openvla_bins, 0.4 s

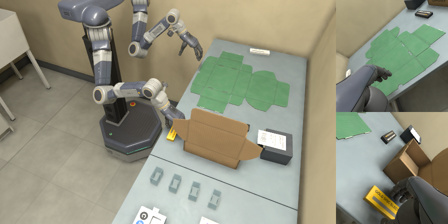R 33 75 1115, -6 75 65, 95 24 -20, 48, tips 15 15 124, 21 78 126, 4 78 125, -13 79 122, -28 81 110. L 124 -323 1357, 0 66 75, -92 -30 27, 96, tips 15 12 123, 21 -106 124, 4 -106 125, -13 -107 122, -28 -104 102. Base. Camera 1783, 0 -67 -74

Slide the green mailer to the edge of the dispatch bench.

143 81 98 136 138 120 185 128 119 128 128 137 128 128 136 128 128 136 128 129 135 128 128 128 128 128 128 128 255 128 128 128 128 128 128 128 128 128 128 128 128 128 128 128 128 128 128
